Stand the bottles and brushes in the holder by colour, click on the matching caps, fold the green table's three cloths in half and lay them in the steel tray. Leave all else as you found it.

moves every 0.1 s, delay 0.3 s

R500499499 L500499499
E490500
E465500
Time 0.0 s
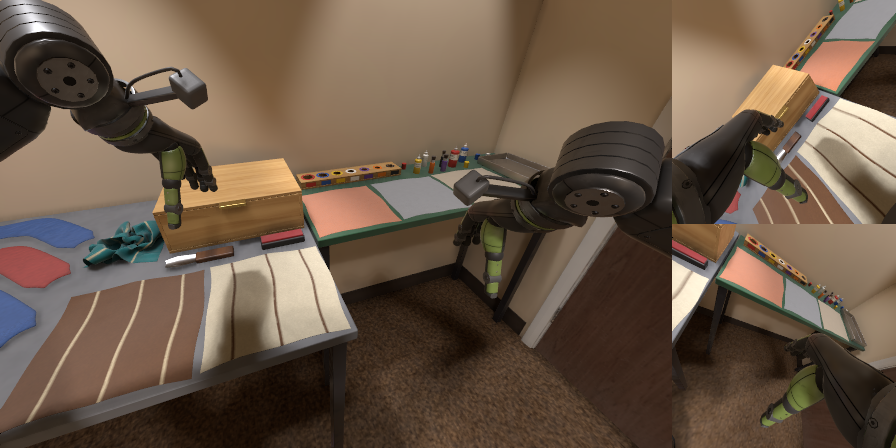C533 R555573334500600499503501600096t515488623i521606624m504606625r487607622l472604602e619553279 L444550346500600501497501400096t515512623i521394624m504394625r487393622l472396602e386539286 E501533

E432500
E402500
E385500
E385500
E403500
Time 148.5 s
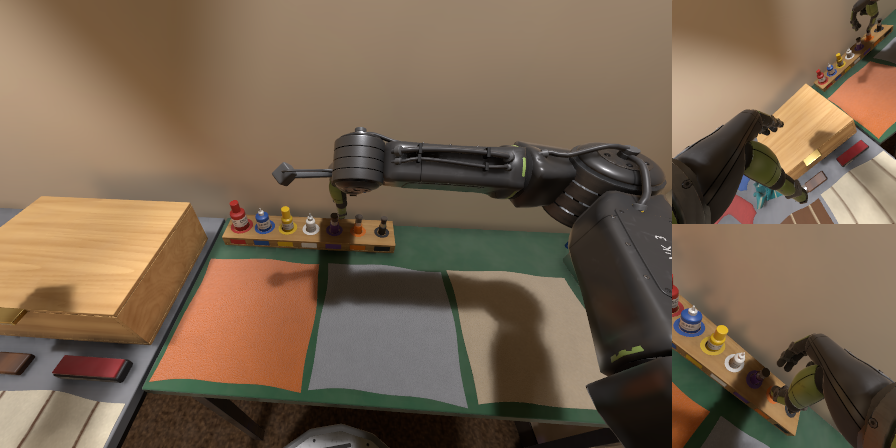C545 R504596358502599511493489599030t515524624i523569625m506569625r490541566l479539559e580552318 L378546290500600500479500402096t515512623i521394624m504394625r487393622l472396602e367553216 E492545

R543502497500508501500e531500481
R543501497500508501500e530499479
R543501498499508501500
R543502498499508501500
R543502497500507501500
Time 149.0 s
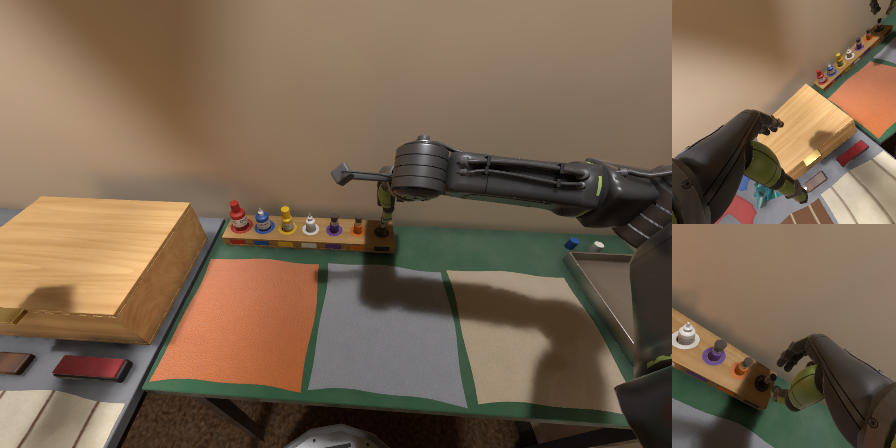C545 R527597357502599512508488599030t515524624i523569625m506569625r490541566l479539559e599554309 L378546290500600500479500402096t515512623i521394624m504394625r487393622l472396602e367553216 E492545

R544502497500507501500
R543502497500507501500
R542502498500508501500
R543502498500508501500
R542502498500507501500
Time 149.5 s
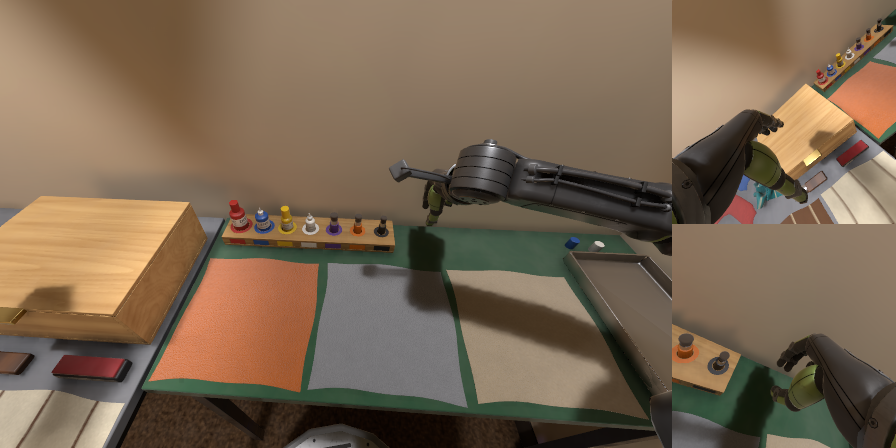C545 R551598356501599511522489597030t515524624i523569625m506569625r490541566l479539559e614555295 L378546290500600500479500402096t515512623i521394624m504394625r487393622l472396602e366553216 E492545

R543502498500508501500
R543502498500508501500
R543502498500508501500
R542502497500507501500
R542502498500507501500
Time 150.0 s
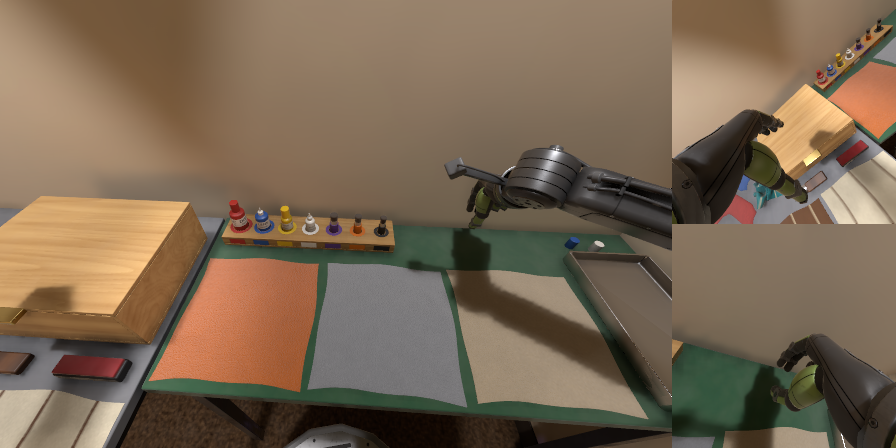C545 R575600355501599511537490592030t515524624i523569625m506569625r490541566l479539559e624556279 L378546290500600500479500402096t515512623i521394624m504394625r487393622l472396602e366553216 E492545

R543502498500508501500
R542502498500508501500
R542502498500507500500
R542502498501507501500
R542502498501508501500
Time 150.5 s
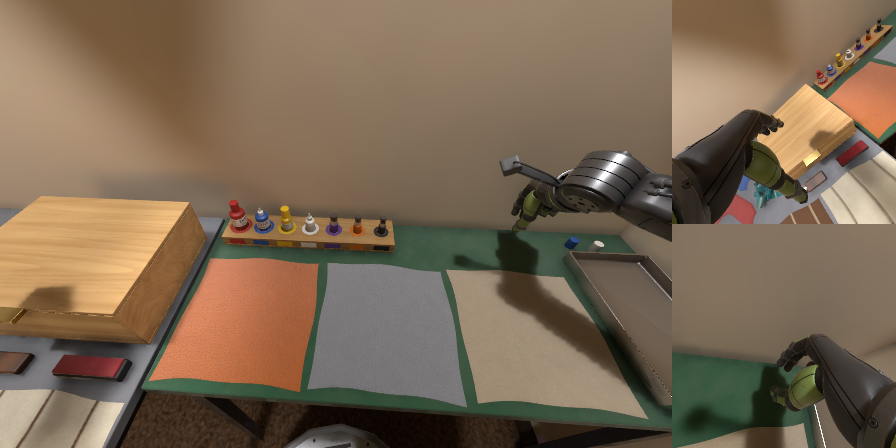C545 R598601354501599510550491586030t515524624i523569625m506569625r490541566l479539559e630555265 L378546290500600500479500402096t515512623i521394624m504394625r487393622l472396602e366553217 E492545

R542501498500508501500
R541502499500507501500
R539507500500507501500
R536512503500507500500
R529517506500505500500
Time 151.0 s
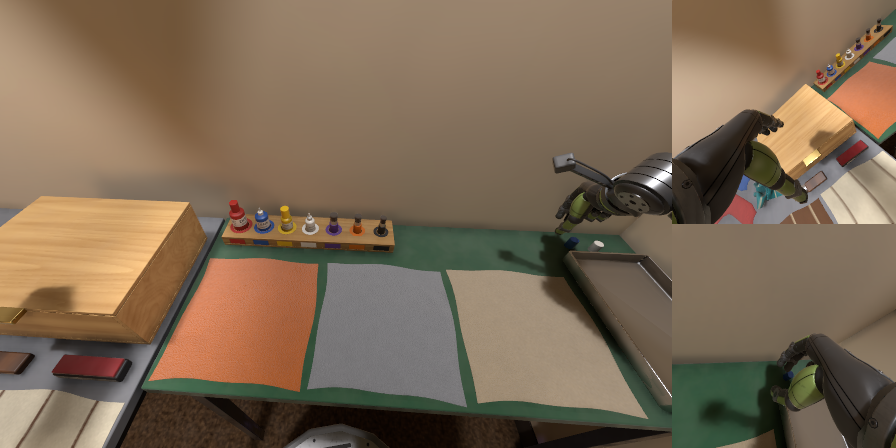C545 R622602353500599511562492578030t515524624i523569625m506569625r490541566l479539559e632554256 L378546290500600500479500402096t515512623i521394624m504394625r487393622l472396602e366553217 E492545

R520521508500503500500
R511519506501502500500
R504514503
R501507500
hold
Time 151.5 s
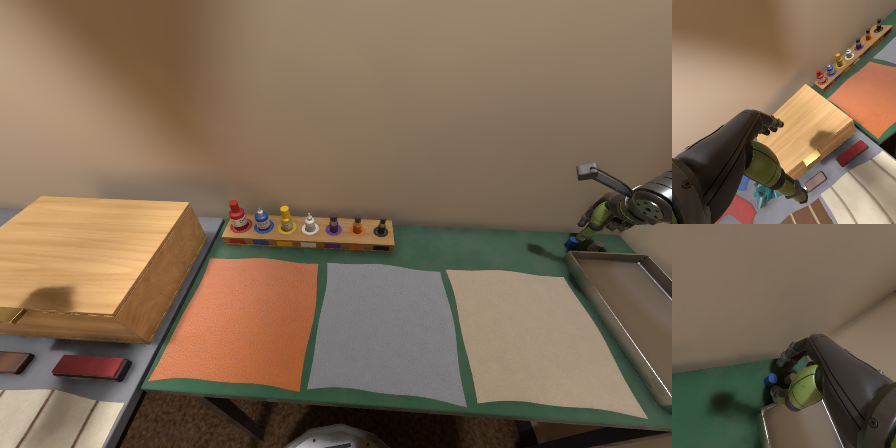C545 R637611355500599510569492572030t515524624i523569625m506569625r490541566l479539559e632554256 L378546290500600500479500402096t515512623i521394624m504394625r487393622l472396602e366553217 E492545

R499499500
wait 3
R499499501
R499499502
hold
hold
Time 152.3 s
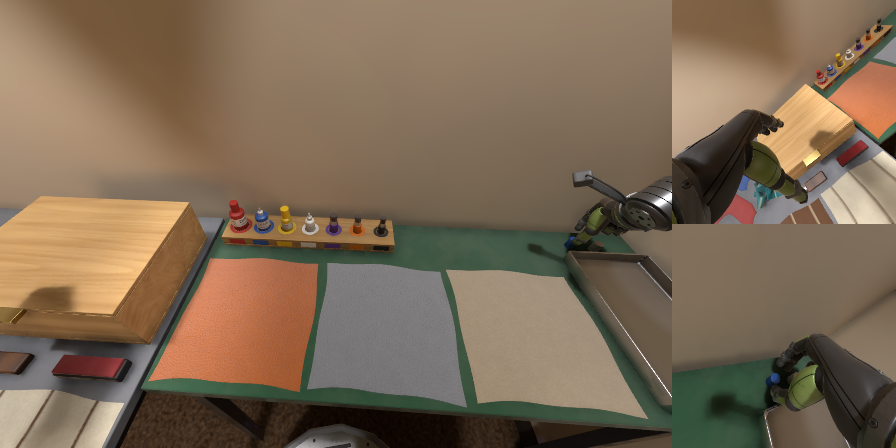C545 R638614355500599511569492572030t515524624i523569625m506569625r490541566l479539559e632555257 L378546290500600500479500402096t515512623i521394624m504394625r487393622l472396602e366553216 E492545

hold
R501502500
R502505501
R502507501
R501509501
R500509501
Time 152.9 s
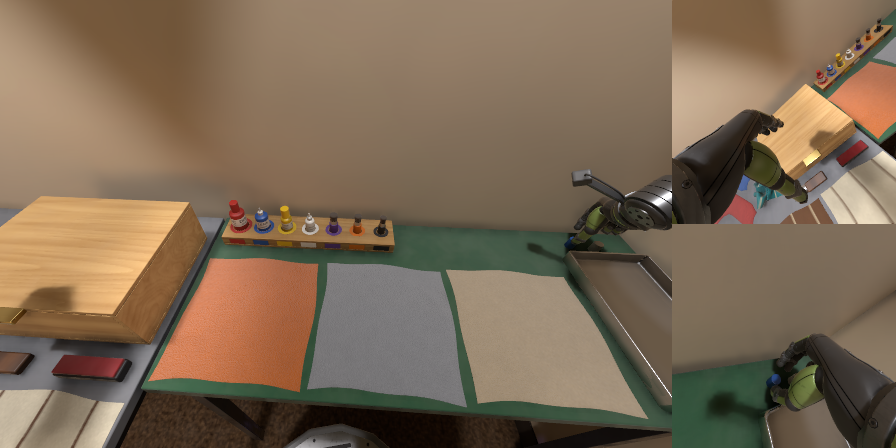C545 R638614356500599511569492572030t515524624i523569625m506569625r490541566l479539559e632555257 L378546290500600500479500402096t515512623i521394624m504394625r487393622l472396602e366553217 E492545

R499507500
R500505500
R500503500
hold
hold
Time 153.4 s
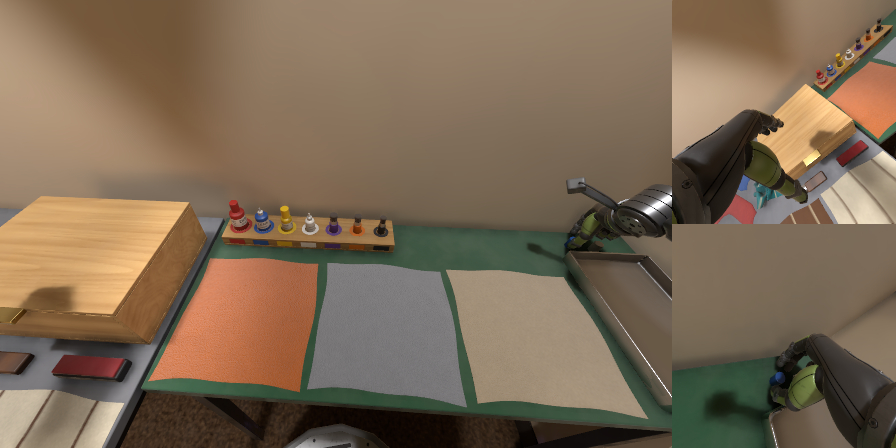C545 R639619356500599511569492572030t515524624i523569625m506569625r490541566l479539559e631555258 L378546290500600500479500402096t515512623i521394624m504394625r487393622l472396602e366553216 E492545

hold
Rt500504500i500495500m500495500
hold
Rt500504500i500495500m500495500
Rt500504500i500495500m500495500
Rt500504500i500495500m500495500
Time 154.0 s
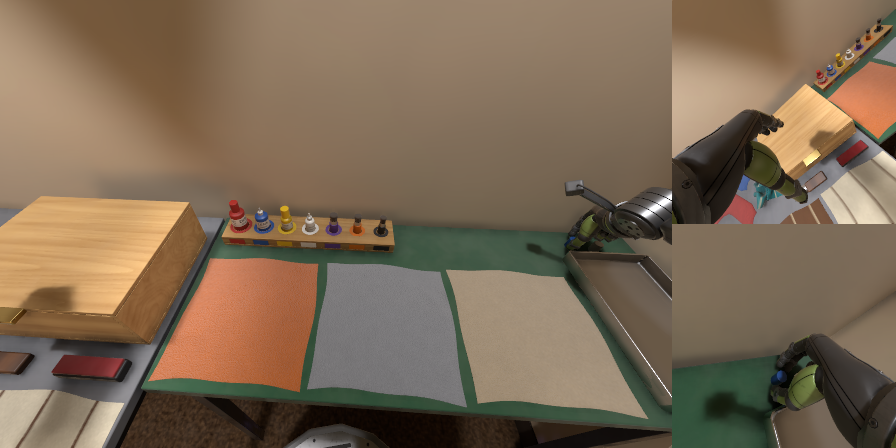C545 R639620356500599511569492572026t515526624i523567626m506567625r490541566l479539559e631555258 L378546290500600500479500402096t515512623i521394624m504394625r487393622l472396602e366553217 E492545

Ri500494500m500495500
Rt500504500i500494500m500495500
Rt500499500i500494500m500499500
Rt500506499i500497499m500497499
Rt501516495i499494497m499493496r500500498l500501498
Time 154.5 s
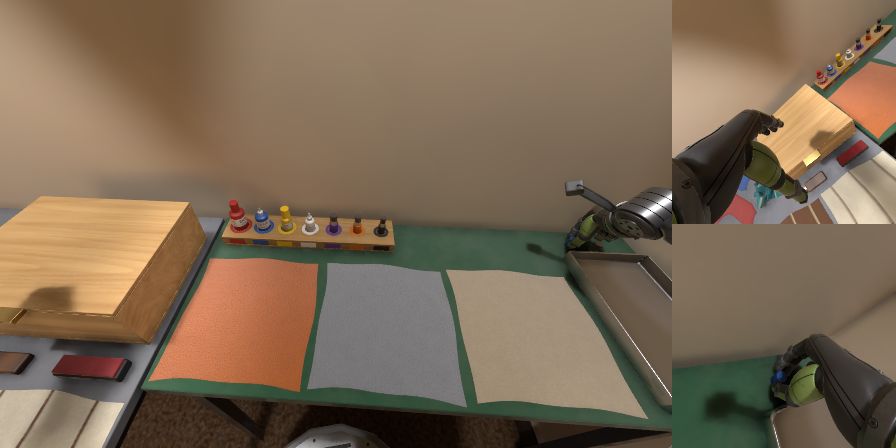C545 R639620356500599511569492572014t515530624i523559626m506560626r490541566l479539559e631555258 L378546290500600500479500402096t515512623i521394624m504394625r487393622l472396602e366553217 E492545

Rt503524492i498492496m499490495r500500497l501500497
Rt502518494i498493497m499492496l501500497
Rt502518494i498491497m500491496r500500497l501500497
Rt502518494m500490496r500500497
Rl500500498
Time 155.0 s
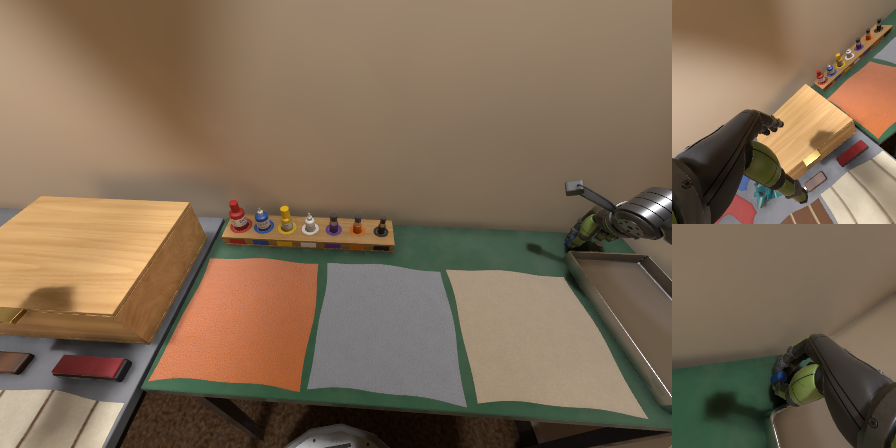C545 R639620356500599511569492572010t515533624i524557625m506558625r490540563l479539557e631555258 L378546290500600500479500402096t515512623i521394624m504394625r487393622l472396602e366553216 E492545

Rt502519493r500500497l500500498
Rt502520493i498490496l500500498
R500494499t502521493m499489495r499501497l500501498
R500485499
R497474498t502522492i498490496l500501499
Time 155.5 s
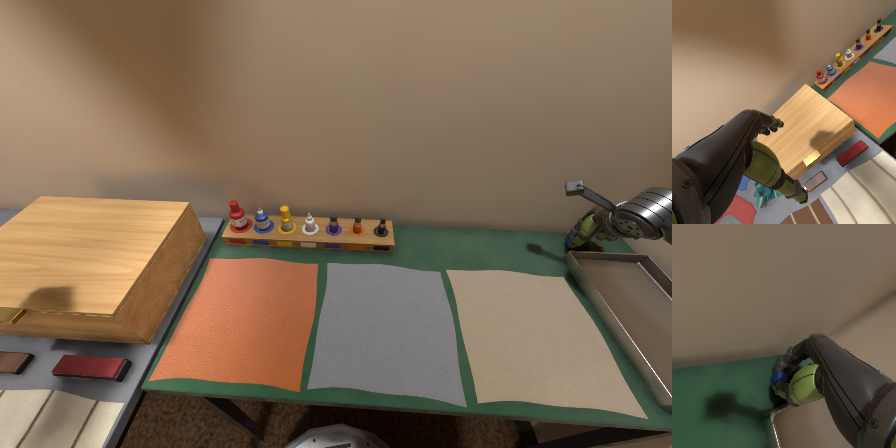C545 R639620356500599511569492572010t515533624i523557625m506558625r491540559l479539554e631555258 L378546290500600500479500402096t515512623i521394624m504394625r487393622l472396602e366553217 E492545

R492466498499499500500i498489496r500501499l500501499
R488462498499498500500
R483463498500498500500t503523491i498488495m500488494r500501499l500501499
R475470499500496500500t503524490r500501499
R466484501500494500500
